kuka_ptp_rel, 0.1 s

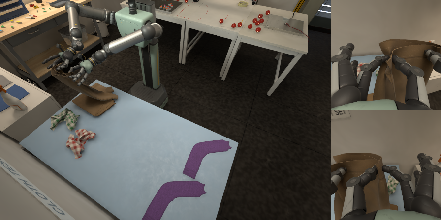R joints 121 22 -124 89 -23 -41 -129, 830 -73 1166, 98 12 -14, 12 -99 0, 2, tips 0 -22 143, 23 78 145, 0 -3 143, -23 78 145. L joints 120 25 -126 90 -12 -36 -138, 831 69 1158, 96 -23 -14, -23 -97 0, 1, tips 0 20 144, 23 -77 145, 0 2 145, -23 -77 146. Torso joints 648. Base. Camera 1204 968 1824, -52 -30 -80, -49 87 0

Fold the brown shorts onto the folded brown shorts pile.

R: PTP_REL {A1 1.25, A2 1.30, A3 -0.42, A4 2.12, A5 1.49, A6 0.16, A7 -0.98}
R: GRIP(0.0)
L: PTP_REL {A1 1.19, A2 1.93, A3 -0.75, A4 1.28, A5 2.60, A6 2.58, A7 -2.11}
L: GRIP(0.0)
